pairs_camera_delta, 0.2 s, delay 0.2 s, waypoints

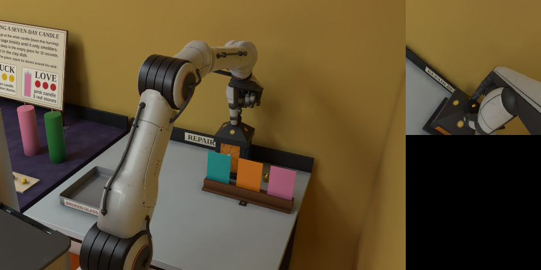R 114 -58 1443, -4 89 45, 30 -42 86, 17, tips 21 40 176, 21 92 178, 9 64 89, -14 60 80, -31 59 73. Base. Camera 1667, 4 -89 -45

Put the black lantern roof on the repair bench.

position x=-1 y=-18 z=-11 rotation rx=+0.0 ry=+0.7 rz=+0.6 grip=-15 thumb thumb_x=+4 thumb_y=+33 thumb_z=-11 index index_x=+6 index_y=-34 index_z=-13 middle middle_x=+0 middle_y=+0 middle_z=+0 ring ring_x=+0 ring_y=+0 ring_z=+0 little little_x=+1 little_y=-1 little_z=+1 | base forward=+0 left=+0 turn_left=+0.0
